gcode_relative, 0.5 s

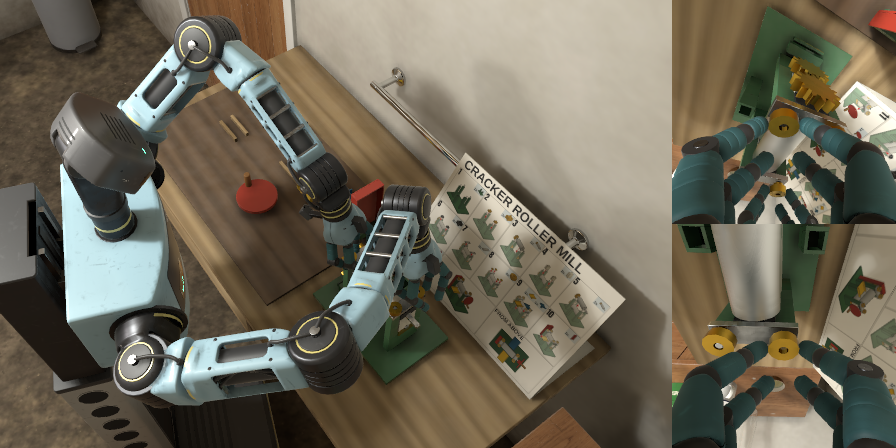R 557 -151 1017, 13 -31 -94, 92 40 0, 25, tips 19 -21 131, 19 20 131, -19 18 131, -19 -17 131. L 460 -36 1017, 24 -23 -94, 69 72 0, 26, tips 18 21 131, 19 -21 131, -19 -17 131, -19 16 131. Base. Camera 244 -688 2119, 15 55 -82, 96 -26 -1

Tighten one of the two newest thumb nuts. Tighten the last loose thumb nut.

T1 G91 G1 X-0.5 Y-0.1 Z0.1 A0.0 B0.0 C-1.6 S5.8
T1 M100 (thumb) 0.0 12.4 -4.4
T1 M100 (index) 0.0 -18.5 -6.7
T1 M100 (middle) 0.0 -14.8 -6.6
T1 M100 (ring) 0.0 14.4 -6.9
T2 G91 G1 X-0.5 Y-0.8 Z0.1 A0.0 B0.0 C-1.7 S6.1
T2 M100 (thumb) 0.0 -12.1 -3.3
T2 M100 (index) 0.0 18.0 -6.4
T2 M100 (middle) 0.0 13.3 -5.8
T2 M100 (ring) 0.0 -14.6 -7.1
